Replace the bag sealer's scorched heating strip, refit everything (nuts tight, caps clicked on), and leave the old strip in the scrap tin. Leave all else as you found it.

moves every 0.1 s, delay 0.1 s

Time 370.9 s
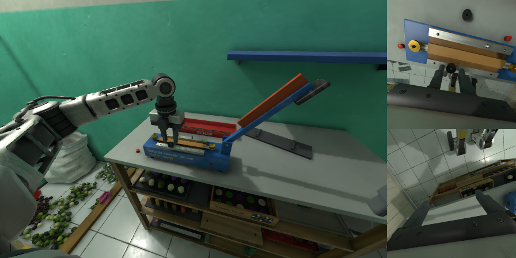C534 R584553269500600500408500538110e624513210 L478580349500600500598500480034e414538318

L512495530500453500500
L514500536500449500500e528496512
L514504538500447500500e530496511
L514508537500447500500e532499510
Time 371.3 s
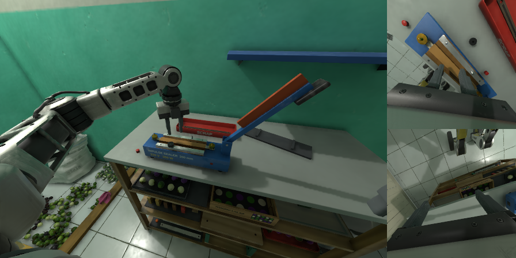C534 R584553269500600500408500538110e624513210 L482576361500600500590500544037e424537322

L513513535501447500500e533503509
L511521532501447501500e531506506
L510527526501447500500e528509505
L506533517500448500500e520514502
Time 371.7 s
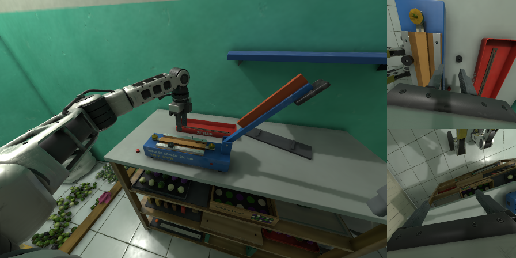C534 R584553269500600500408500538110e624513210 L488582376500600500532501595037e438538325

L503536509500451500500e511515500
L501530504501462500500
L501520501501474500500
L500510500501486500500
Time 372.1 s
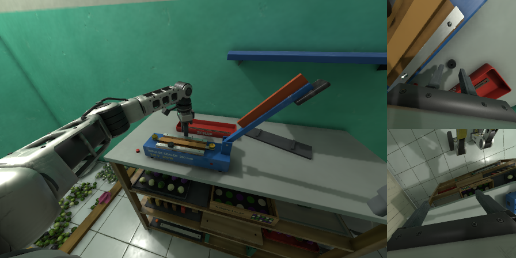C534 R584553269500600500408500538110e624513210 L490596380500600499464501593037e443543325

L500503500
hold
hold
L500503500
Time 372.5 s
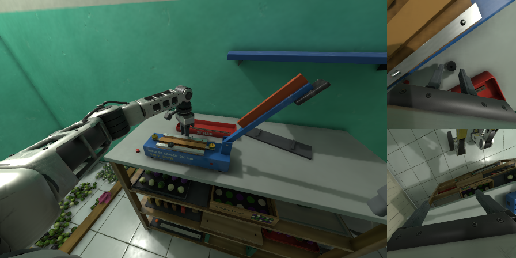C534 R584553269500600500408500538110e624513210 L490598380500600500453500588037e443545325

L500507499
L500512499
L500515500
L500513500
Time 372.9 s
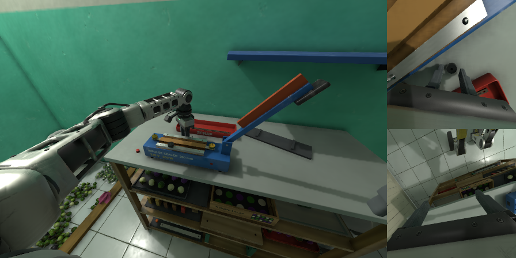C534 R584553269500600500408500538110e624513210 L490602380500600500453500588037e443546325

L500509500
hold
hold
hold
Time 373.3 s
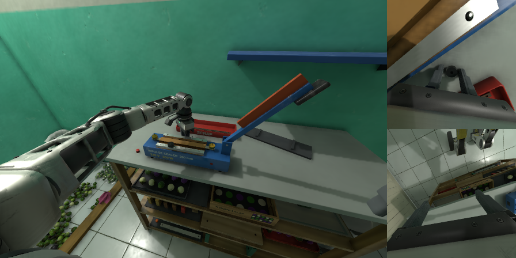C534 R584553269500600500408500538110e624513210 L490605380500600500453500588037e444548325

L500500500499500500463
hold
hold
hold
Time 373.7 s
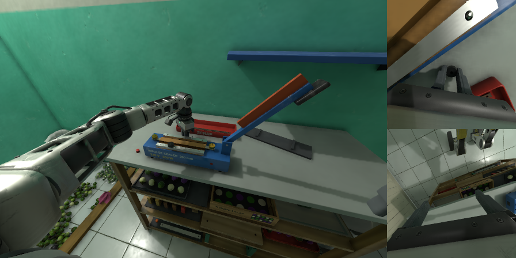C534 R584553269500600500408500538110e624513210 L490605380500600499453501588023e444548325

L500495500500494500500
L500485500500483500500
L502475495501469500500
L506468487500457500500
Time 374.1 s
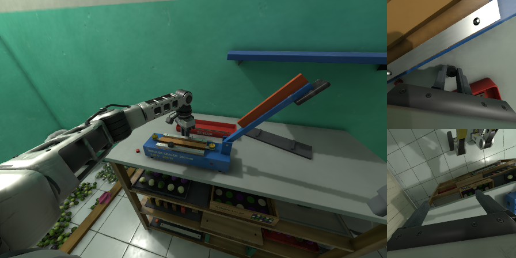C534 R584553269500600500408500538110e624513210 L490601380500600499439500579023e444547325

L510466480500450500500e490490500
L512466476500447500500e491490500
L512467473499446500500e493490500
L512468473499446500500
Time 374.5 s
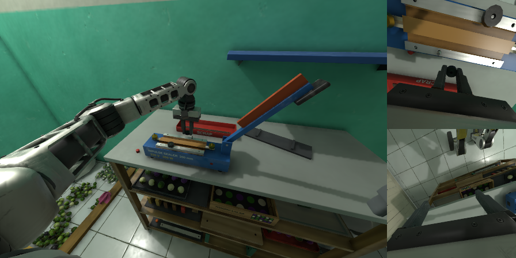C534 R584553269500600500408500538110e624513210 L494586371500600500402500518023e440543325

L512474476500451500500
L510486482500462500500
L506498488500472499500e496495500
L502510494499476499500e495496500
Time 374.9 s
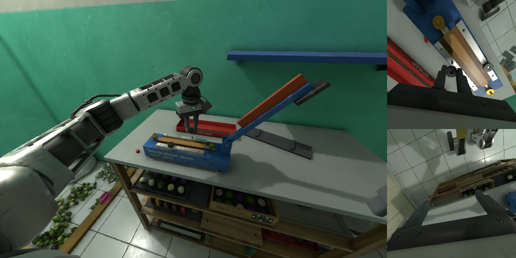C534 R584554269500600500408500538110e624513210 L499577362500600501411500455023e439541325

L500513499499481500500
hold
L501503500500498500500
L500500500
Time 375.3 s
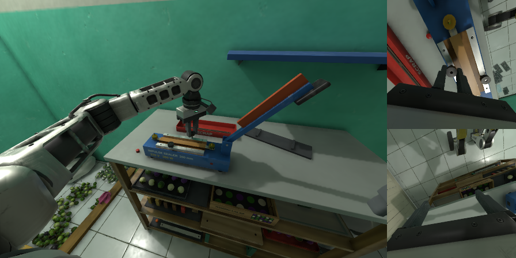C534 R584553269500600500408500538110e624513210 L499581361500600500422500437023e438540325

hold
hold
L500505500
L500509500500499500500
L500509500
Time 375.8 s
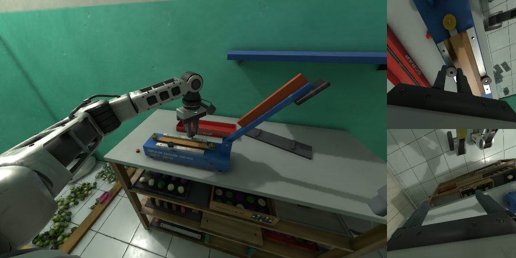C534 R584553269500600500408500538110e624513210 L499582361500600500422500437023e438541325

L500506500
hold
hold
L500501500501523500500
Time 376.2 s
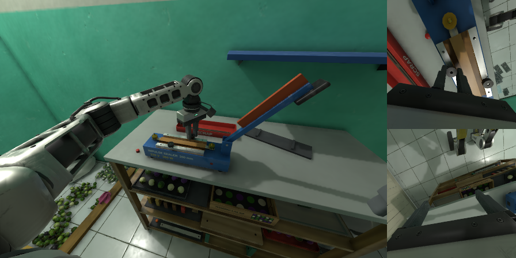C534 R584553269500600500408500538110e624513210 L499584361500600500423500437023e438542325

L500501500501546500500
L500501500500555500500
L500501500500556500500
L500501500500556500500e498494500
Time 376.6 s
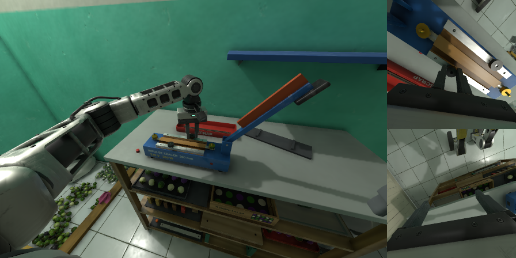C534 R584553269500600500408500538110e624513210 L499584361500600500400500495023e438542325

L501501500500556500500
L501501500500556500500
L501501500500556500500
L500501500500556500500
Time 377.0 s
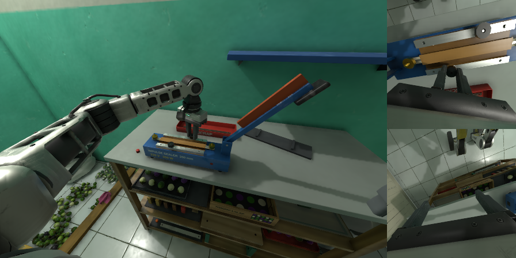C534 R584553269500600500408500538110e624513210 L499585361500600500428500570023e438540325

L500501500500556500500
L501501500500556500500e499495500
L501501500500556500500
L501501500500556500500
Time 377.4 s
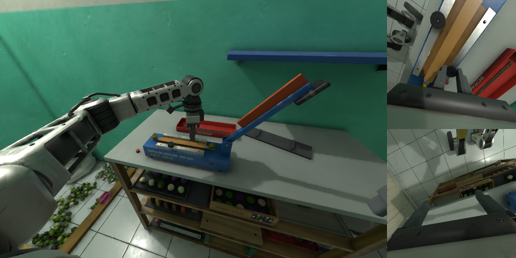C534 R584553269500600500408500538110e624513210 L499585361500600500503500600023e437539325

L500501500500556500500
L500501500500556500500
L500501500500556500500
L500501500500556500500
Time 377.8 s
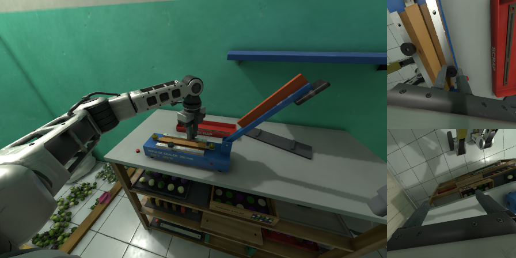C534 R584553269500600500408500538110e624513210 L499585361500600500575500566023e437539325

L500501500500556500500e499497500
L500501500500556500500
L500501500500556500500
L500501500500556500500
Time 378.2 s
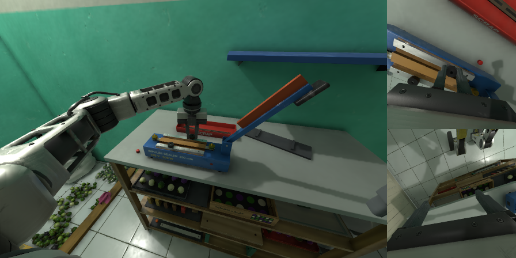C534 R584554269500600500408500538110e624513210 L499585361500600500599500489023e437539325

L500501500500552500500
L500501500500533500500e499498500
hold
L500501500500502500500
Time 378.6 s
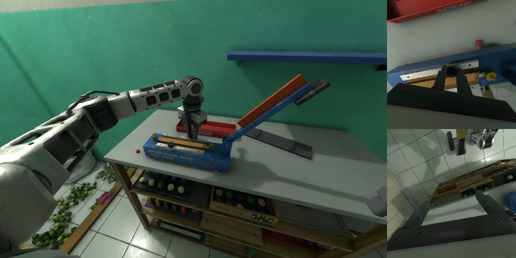C534 R584553269500600500408500538110e624513210 L499585361500600500576500435023e437538325

hold
hold
L500501500500499500511
hold
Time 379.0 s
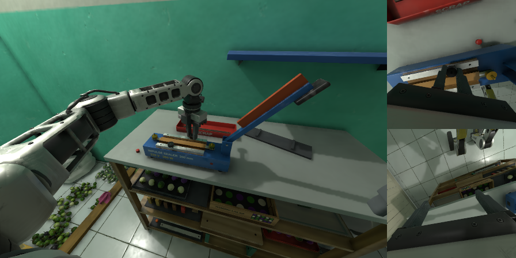C534 R584553269500600500408500538110e624513210 L499585361500600500576500435024e437537325

hold
L500499500500500500500
L500499500500496500500
L500499500500477500500
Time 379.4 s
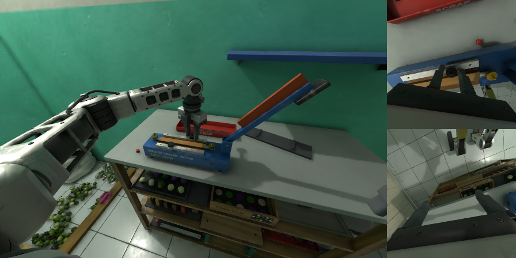C534 R584553269500600500408500538110e624513210 L499585361500600500576500435034e437538325

L501500500500456500500
L501500500500445500500e501501500
L500500500500443500500
L500500500500442500500
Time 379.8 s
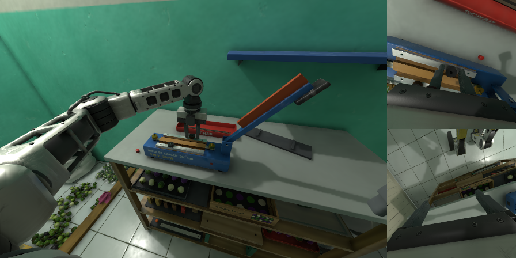C534 R584553269500600500408500538110e624513210 L499585361500600500600500494034e437538325

L500501500500442500500e500500500
L500500500500443500500
L500499500500443500500
L500500500500443500500
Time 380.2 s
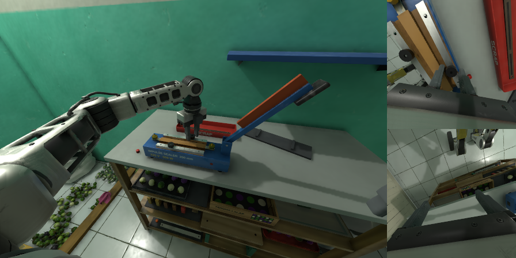C534 R584554269500600500408500538110e624513210 L499585361500600500571500571034e437539325

L500500500500443500500
L500500500500442500500e500501500
L500500500500442500500
L500500500500443500500
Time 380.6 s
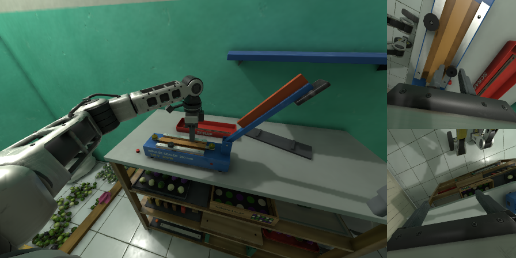C534 R584553269500600500408500538110e624513210 L499585361500600500494500600034e437540325

L500500500500443500500e500499500
L500500500500443500500
L500500500500443499500
L500501500500443500500
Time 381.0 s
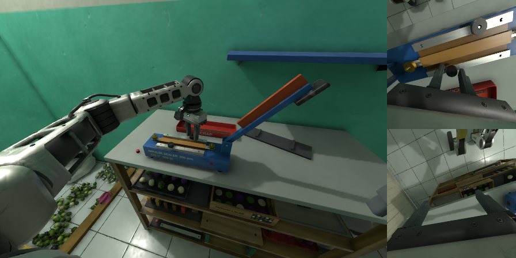C534 R584554269500600500408500538110e624513210 L499585361500600500421500562034e437540325

L500500500500442500500
L500500500500442500500e500501500
L499500500500443500500
L499499500500443500500
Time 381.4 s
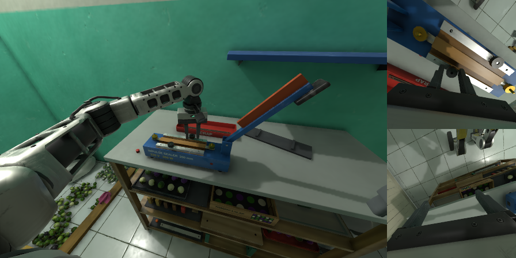C534 R584553269500600500408500538110e624513210 L499585361500600500402500482034e438541325

L500500500500443499500
L501500500500443499500e501503500
L500500500500443500500
L500500500500442500500
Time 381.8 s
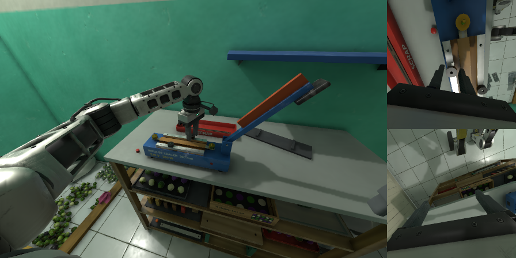C534 R584553269500600500408500538110e624513210 L499584361500600500448500415034e438543325

L500500500500446500500e501501500
L500500500500466500500
L500500500500488500466
L500501500500498500500
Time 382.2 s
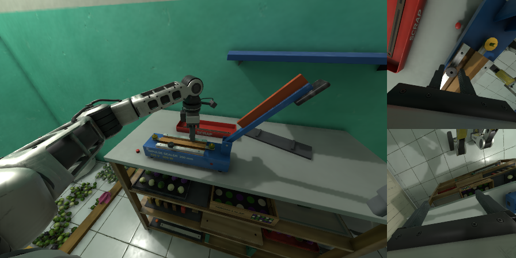C534 R584553269500600500408500538110e624513210 L499585361500600500507500400029e438544325

L500500500
hold
L500500500500504500500
L500500500500524500500
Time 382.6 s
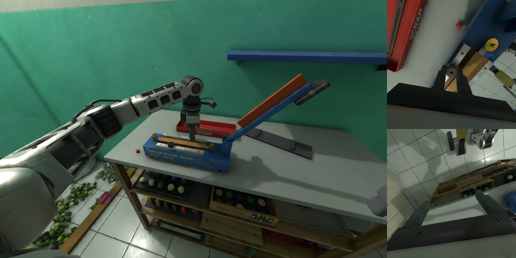C534 R584554269500600500408500538110e624513210 L499585361500600500507500400023e438544325

L500500500500545500500
L500500500500555500500
L500500500500557500500
L500500500500557500500e499493501
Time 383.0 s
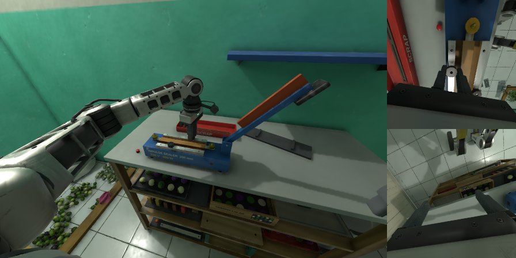C534 R584553269500600500408500538110e624513210 L499585361500600500446500416023e438544325

L500500500500557500500
L500500500500558500500
L500500500500558500500
L500500500500557500500
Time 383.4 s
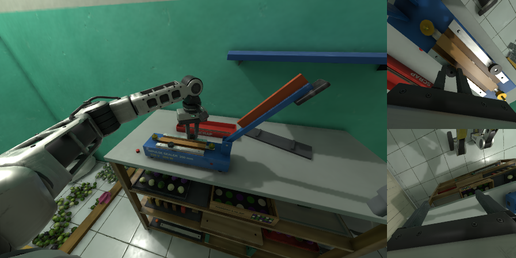C534 R584553269500600500408500538110e624513210 L499585361500600500401500485023e437542325

L500500500500557500500
L500500500500557500500e500494501
L500500500500558500500
L500500500500558500500
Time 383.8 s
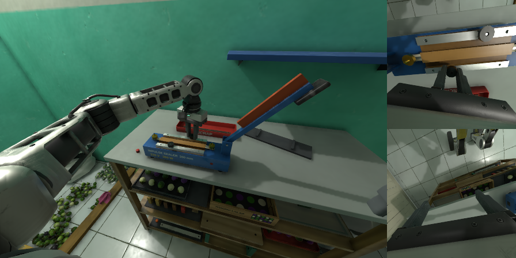C534 R584553269500600500408500538110e624513210 L499584361500600500423500564023e437540325

L500500500500557500500
L500500500500557500500
L500500500500558500500
L500500500500558500500e499495500
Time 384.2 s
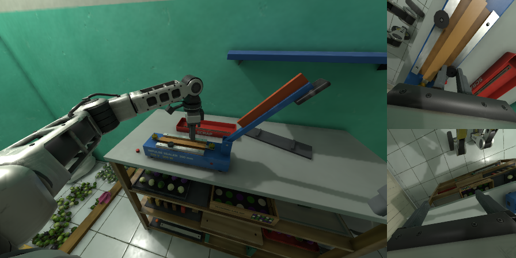C534 R584553269500600500408500538110e624513210 L499584361500600500497500600023e437540325

L500500500500557500500
L500500500500557500500
L500500500500557500500
L500500500500557500500
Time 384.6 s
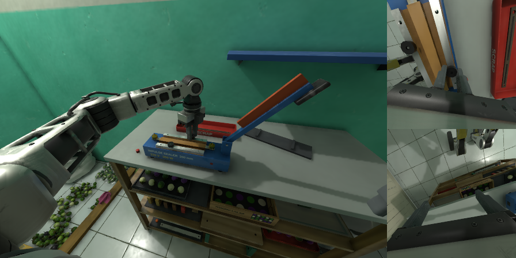C534 R584553269500600500408500538110e624513210 L499585361500600500573500569023e437539325

L500500500500558500500e499496500
L500500500500558500500
L500500500500557500500
L500500500500557500500
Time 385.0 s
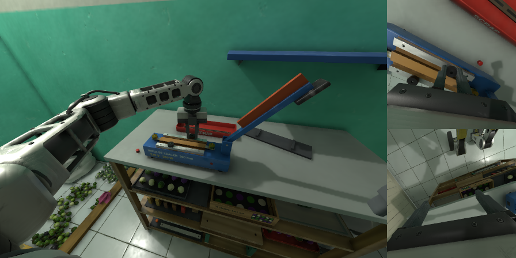C534 R584553269500600500408500538110e624513210 L499585361500600500600500491023e437538325

L500500500500554500500
L500500500500534500500
L500500500500513500500
hold
